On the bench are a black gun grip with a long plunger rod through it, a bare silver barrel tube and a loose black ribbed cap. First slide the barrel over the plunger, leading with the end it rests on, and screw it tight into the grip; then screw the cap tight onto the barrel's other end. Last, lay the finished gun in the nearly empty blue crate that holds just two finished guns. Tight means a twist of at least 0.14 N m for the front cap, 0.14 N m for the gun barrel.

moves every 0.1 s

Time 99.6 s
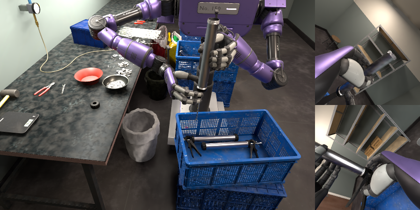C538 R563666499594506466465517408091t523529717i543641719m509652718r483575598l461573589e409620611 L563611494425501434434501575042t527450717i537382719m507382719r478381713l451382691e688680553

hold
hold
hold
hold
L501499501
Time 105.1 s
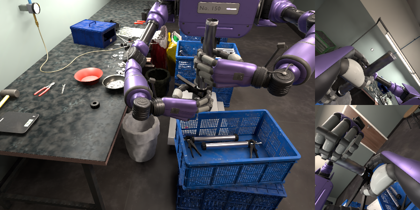C538 R557666494551506586584517449091t524529717i542641719m510652718r483575598l461573589e469653568 L563611492462501592592501538042t527450717i537383719m508382719r478381713l452382691e702587525

hold
R500498503
R500499502
hold
R501499502
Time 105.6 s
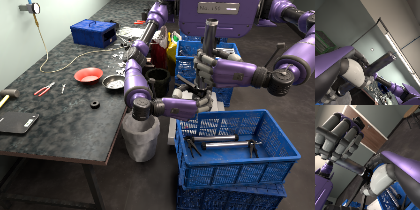C538 R557666494551506586584517449091t524529717i542641719m510652718r483575598l461573589e469653568 L563612492462501592592501538042t527450717i537383719m508382719r478381713l452382691e702587525

hold
Lt501485497i499509499m500504499r500503499
Lt500496499i500503499m500501499r500501500
Lt500501500i500499500m500499500r500499500l500499500
Lt500502500i500498500m500498500r500497500l500497500
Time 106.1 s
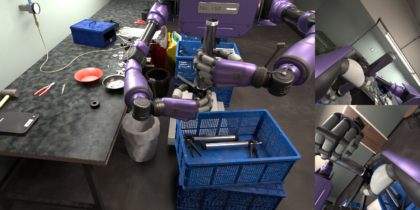C538 R557666494551506586584517449091t524529717i542641719m510652718r483575598l461573589e469653568 L563611492462501592592501538045t526452717i537382719m507381719r478380713l452382691e702587525

Lt500503500i500496500m500496500r500496500l500496500
Lt500505500i500495500m500495500r500495500l500494500
Lt500510500i500492500m500492500r500492500l500487500
hold
hold
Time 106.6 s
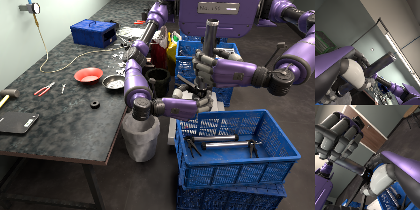C538 R557666494551506586584517449091t524529717i542641719m510652718r483575598l461573589e469653568 L563611492462501592592501538064t526462717i537373719m507372719r478371713l452368692e702587525

Lt500502501
hold
R500497502500499500500
Lt500501500
hold
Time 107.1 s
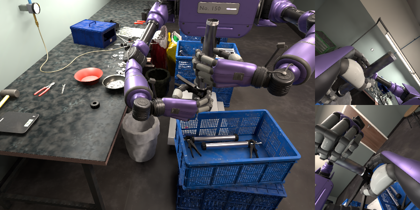C538 R557666494550506586585517450091t524529717i542641719m510652718r483575598l461573589e470653567 L563611492462501592592501538066t526464718i537372719m507372719r478371713l452367691e702587525

hold
R500498503499505500500 L501499502500493500500
R499499505499511500500 L503499503500486500500
R498498507500515500500 L507498504500481500500
R498497507501517499500 L506498505500478500500
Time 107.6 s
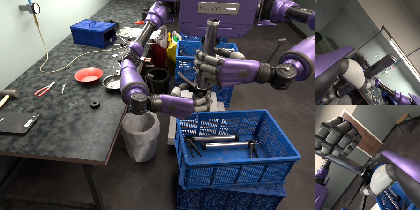C538 R557666495562508578576517437091t524529717i542641719m510652718r483575598l461573589e459658576 L562611492443501582582502557067t526465718i537372719m507372719r478370713l452367691e718585528

R497498506501518499500e467519535 L507499505500476499500e553501514
R498498507501519499500e467517537 L507499505500476499500e548505515
R498497507501517499500 L506499506500479499500e539515513
R499497507501515498500 L504500506501483500500e527524509
R499499505501513498500 L503501505501485500500
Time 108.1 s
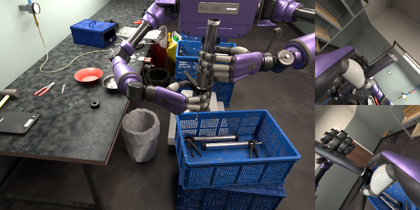C538 R558666497582507556554517418091t524529717i542641719m510652718r483575598l461573589e440666597 L563611492415502553553501585067t526465718i537372719m507372719r478370713l452367691e747589537

R499499505501511499500 L502500505501486501500
R499498505501509499500 L501500506500489501500
R500497504500508499500 L501500505500492502500
R500499503500507499500 L500500504501493503500
R500498503500506499500 L499501505501493503500
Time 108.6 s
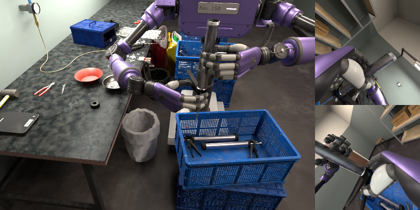C538 R559666497590507542540517410091t524529717i542641719m510652718r483575598l461573589e432668610 L563611492406503534534500594067t526465718i537372719m507372719r478370713l452367691e756615542

R501497504500506499500 L500500505501492503500e493552506
R500498504501506499500 L499500505501492503500e491547506
R500499504501507499500 L499499505500492503500
R500498504500509499500 L498500506500490503500e482552508
R501498505500511500500 L498500507500487503500e477555509
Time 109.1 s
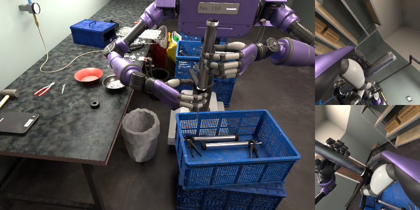C538 R560666497596506528526517405091t524529717i542641719m510652718r483575598l461573589e426668619 L564612492401503514514501599067t526465718i537372719m507372719r478370713l452367691e754640547

R502497507500512500500 L498499508500485503500e470557510
R502498507500513499500 L497499507500483503500e463555509
R503499506500515499500 L495499507500480503500
R503499506500516500500 L494499508500480503500
R502498505500511500500 L494498508500486503500r500501500
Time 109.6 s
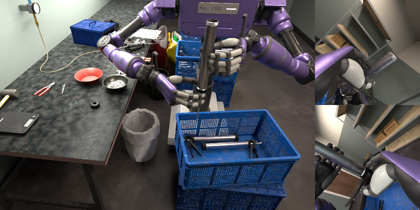C538 R561666498600505500499517401091t524529717i542641719m510652718r483575598l461573589e415660630 L564612493403502477477501597067t526465718i537372719m507372719r478370713l452367691e734667551

R501497503500505500500 L495498505500493503500e476516502
R502498502501502501500 L496499502500496502500
R505497504e506506494 L496499502500497501500
R506496505500501501500e513525501 L497498505499496501500
R504498504500503501500e515531505 L498499505499495501500
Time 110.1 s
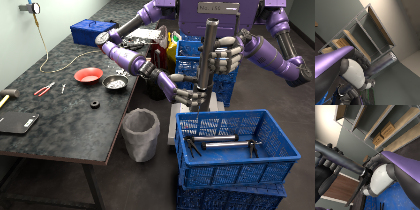C538 R562666499600506495494517402091t524529717i542641719m510652718r483575598l461573589e413655630 L564611493406500466466500594067t526465718i537372719m507372719r478371713l452367691e723673552

R501499501500505500500e515532507 L498500503500495500500
R504497503500504499500e516531505 L496498503500496500500
R506497505499503499500e516527503 L497498504500496500500
R506497504499505499500e518529505 L498499504500494501500
R506497505499507498500e524537509 L498499504500490500500
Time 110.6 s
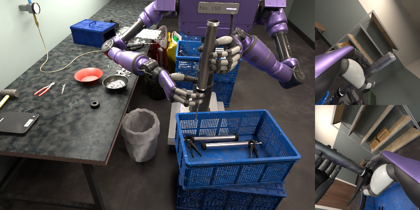C538 R561666498598508484483517403091t524529717i542641719m510652718r483575598l461573589e420671638 L564612493410500456456500590067t526465718i537372719m507372719r478371713l452367691e714676552

R507498506499508498500e530544513 L497499505500488500500
R507497505499509498500e535544513 L496499506500487500500
R507497504499510498500e541545514 L496499505500485501500
R507497504499510498500e544544514 L495499505500486501500
R506498504499506498500e530528506 L495499504500491500500
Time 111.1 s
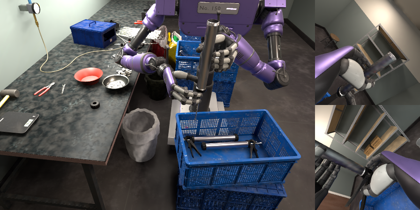C538 R562666499594508466465517408091t524529717i542641719m510652718r483575598l461573589e439695650 L563611494424500435435500576067t526465718i537372719m507372719r478371713l452367691e692680553

Re512509497
Re501500492
R503498502e498497491
R501498502e499498492
Re499498492
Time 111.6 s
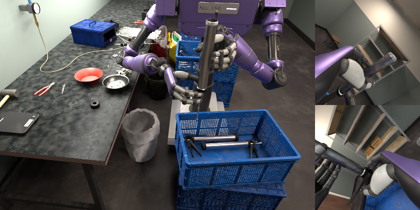C538 R563666499594506466465517408091t524529717i542641719m510652718r483575598l461573589e442698651 L563611493425500434434500575067t526465718i537372719m507372719r478371713l452367691e689680553

Re499498492 Lt500496500i500503500m500504500r500505500l500503500
Re500499492 L500499502t500488500i500511500m500512500r500513500l500511500
R501498502499501500500e500499492 Lt500488500i500511500r500513500
R501498502 Lt500489500i500511500m500512500r500512500l500511500
Lt500501500i500499500m499500500r500501499
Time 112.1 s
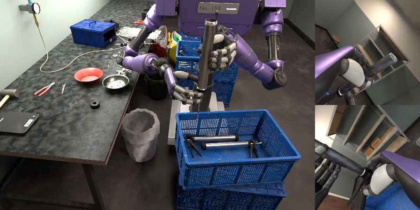C538 R563666499593506465465517408091t524529717i542641719m510652718r483575598l461573589e442698651 L563611493425500434434500575047t526456718i537383720m507383720r478384714l451380692e689680553

Lt501491498i500502499m500500499r500503499
Lt502481495i500505498m500502498
Lt502475493i499511497m500506497
Lt502478494m500506498r501505499
Lt502477494i499513497m500508498l500502500
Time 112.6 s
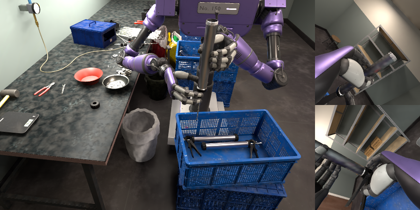C538 R563666499593506465465517408091t524529717i542641719m510652718r483575598l461573589e442698651 L563611493425500434434501575045t526453717i536382719m507382719r478382713l451382692e689680553

Lt502478495
hold
hold
R500498500500495500500 L501499500500507501500
R499498499500490500500 L502499499500513501500
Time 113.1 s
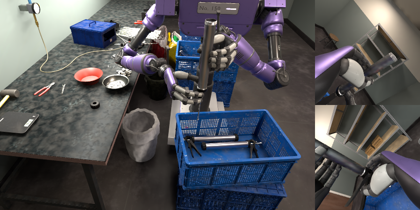C538 R564666499595505470469517406091t524529717i542641719m510652718r483575598l461573589e439695650 L563611493421500439439501579045t526453717i536383719m507383719r478383713l451384692e692680553

R497498498500488500500 L504499498500515501500e550495499
R496498500500489501500e461448468 L503499499500515501500
R494497500500490502500e468449469 L502499501500514501500
R495497500500492502500 L503499500500511501500e534496504
R496498499500495503500 L502500500500508501500
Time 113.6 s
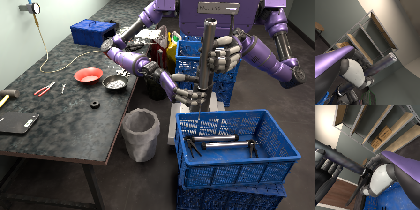C538 R563666499599504488488517402091t524529717i542641719m510652718r483575598l461573589e419669637 L563611493408500460460501592045t526453717i536383719m507383719r478383713l451384692e715676552

R496498500500497503500e488470478 L501500501500506501500e516504506
R497497501500496502500e493476480 L501498502500505501500
R499498500501496502500 L501499501500505500500
R498498498500496502500e498483481 L501499500500505500500
R498499498500496502500e502493485 L501499500501506501500
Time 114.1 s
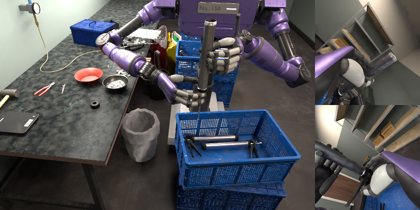C538 R562666498600505496495517402091t524529717i542641719m510652718r483575598l461573589e413656631 L563612493404500470470501596045t526453717i536383719m507383719r478383713l451384692e723675553

R497498498500497502500 L502498501501506501500
R498498500501496501500 L502499501500506500500
R499498498501492501500 L501499500500511500500
R498499496500487500500 L500500497500519500500
R498498495500484500500 L502499495500522500500
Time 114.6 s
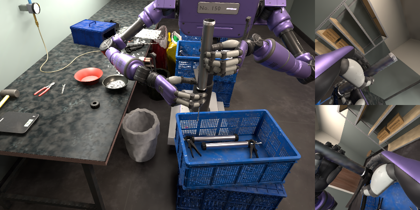C538 R560666498599506513512517402091t523529717i542641719m510652719r483575598l461573589e419665629 L562612493400500495495502600045t526453717i536383719m507383719r478383713l451384692e737667553

R499498496500486500500 L505499497501519500500e540454491
R499497497500489500500 L505497499501515499500e530453489
R499497498501491500500 L503498499500512499500t501477494m501507498e521452487
R499497496501491501500 L502498498500511499500
R500499497501492501500 L501500498501510498500
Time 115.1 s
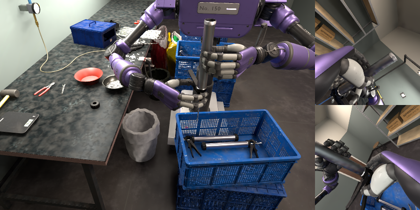C538 R559666498594506534533516407091t522529717i542641719m510652719r483575598l461573589e429671618 L563612493403498525525502597044t526453717i536383719m507383719r478383713l451384692e753643548

R500498498501493501500 L501498499501509498500
R500498498500494501500 L501498500500508497500
R500498498500494501500 L501498499500507497500
R500499498501493501500e521503476 L501499498500507497500
R500499498501493501500 L500499499500508498500
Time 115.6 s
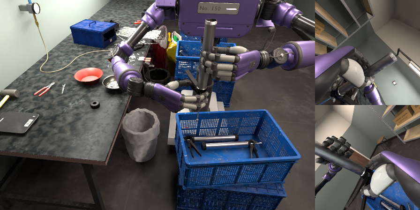C538 R558666497588506547545516412091t523529717i542641719m510652718r483575598l461573589e435672609 L563612493409498542541503591044t526453717i536383719m507383719r478383713l451384692e755617542

R500498497501492501500 L499498499500510498500e482441485
R501498497501491501500 L498498499500512497500
R501499497500489501500 L498499498499513496500
R501499497500489501500 L498499498499514497500
R501499496501487501500 L497498498499517497500
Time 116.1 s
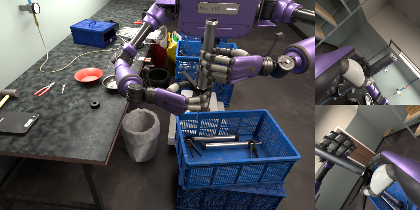C538 R558666496578506563561516423091t523529717i542641719m510652718r483575598l461573589e444669596 L564612492423498564564503577044t526453717i536383719m507383719r478383713l451384692e744592535

R501499495500484501500 L495499498499520497500
R502499494500483501500 L494499497499522498500
R503499494500483502500 L494499498499522499500
R503498496500484502500e553465448 L494499500499520499500
R503498498499486501500e551462453 L494499502499517499500
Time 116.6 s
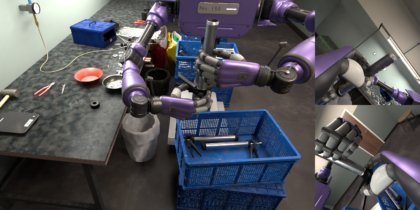C538 R557666494556505583581517444091t523529717i542641719m510652718r483575598l461573589e464659574 L563612492455501589589502545044t526453717i536383719m507383719r478383714l451384692e713586527

R502497500499490501500 L496499503499512500500
R501497501499495502500 L498499504500505500500
hold
hold
L499500502
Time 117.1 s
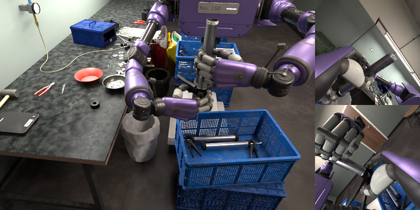C538 R557666494550507586585517450091t523529717i542641719m510652718r483575598l461573589e470653567 L563612492462501593593502538044t526453717i536383719m507383719r478383714l451384692e702588525

Lt500489498i500506499m500503499r500503499
Lt499500500i500501500m500501500r500499500
Lt500501500i500499500m500498500r500498500l500498500
Lt500502500i500497500m500497500r500497500l500497500
Lt500503500i500496500m500496500r500496500l500495500
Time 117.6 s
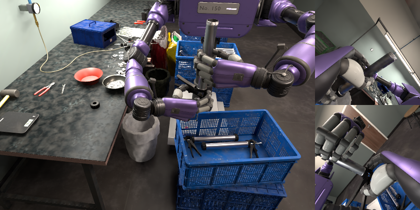C538 R557666494550506586585517450091t524529717i542641719m510652718r483575598l461573589e470653567 L563612492462501593593502538049t526456717i536381719m507381719r478380713l452381692e702588525

Lt500508500i500492500m500492500r500490500l500488500
Lt500508500i500493500m500492500l500486500
Li500494500r500494499
Ll500496499
hold
hold
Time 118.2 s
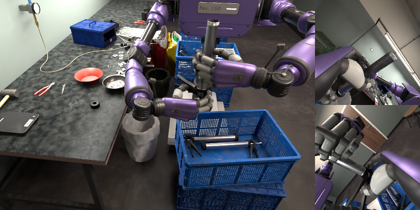C538 R557666494550506586585518450091t524529717i542641719m510652718r483575598l461573589e470653567 L563612492462501592592502538066t526464717i536372719m507372719r478371713l452367691e702588525

hold
R500497503500505500500 L502498502500493500500
R499497505500510500500 L503497503500486500500
R497496507500514500500 L506495505500481500500
R497494507500517499500 L506494505500478500500
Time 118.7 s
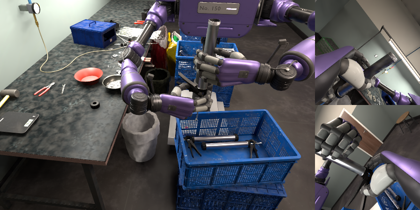C538 R557665495562508578576518438091t524529717i542641719m510652718r483575598l461573589e461658575 L563611493444500583583502556066t526464717i536372719m507372719r478371713l451367691e718585527

R497494507501519499500 L507496504500476499500e554500514
R498494508501519498500 L507496505500476499500e549504515
R498494508501517498500 L506496506500478499500e539513513
R498496507502515498500e478511528 L504497507501482500500e530524510
R498496505502513498500 L503498505501484501500
